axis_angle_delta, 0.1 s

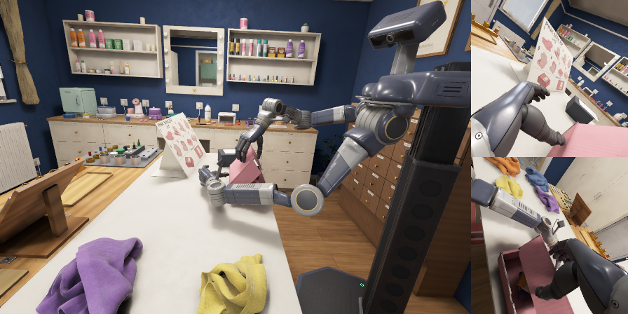R 497 139 963, 3 1 -100, 40 92 2, 73, tips 15 3 125, 21 91 125, 4 91 125, -12 92 122, -27 92 108. L 654 149 872, 6 -98 -18, -99 -4 -11, 89, tips 15 5 124, 21 -99 125, 4 -99 125, -12 -100 122, -28 -99 105. Base. Camera 192 953 1251, 40 -86 -32, -90 -43 5

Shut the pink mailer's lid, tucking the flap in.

right position: -0.1 0.0 -0.3; rotation: 0.59 -0.81 0.06 1.4; gripper: 6.9; thumb: -0.1 0.4 0.0; index: 0.0 -0.1 0.0; ring: 0.0 0.0 0.0; little: 0.0 0.1 0.0
left position: -0.1 -0.1 0.0; rotation: -0.48 0.85 0.20 0.1; gripper: 9.4; thumb: 0.1 0.5 -0.1; index: 0.0 0.0 0.0; middle: 0.0 0.0 0.0; ring: 0.0 0.0 0.0; little: 0.0 -0.1 -0.1
base: 0.0 0.0 0.0
